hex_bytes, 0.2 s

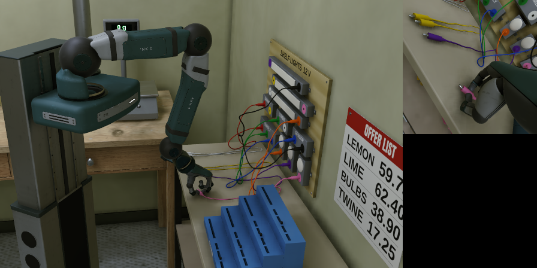R 17 856 1387, 4 99 -9, 89 0 46, 0, tips 18 36 106, 18 57 108, 6 45 63. Base. Camera 854, 1 41 91, 100 -2 0

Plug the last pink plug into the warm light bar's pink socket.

8037FD80880B8A08FDFFF7FF7F380E800800800800800800800800800
